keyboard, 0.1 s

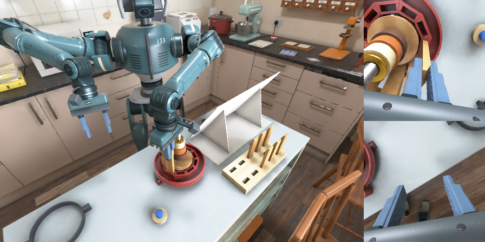R -289 414 468, 11 95 -29, -94 0 -35, 55. L -52 469 413, 0 100 -1, -53 -1 -85, 9. Base. Camera 617, -1 63 78, 100 2 0

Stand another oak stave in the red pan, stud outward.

L> f3 x9
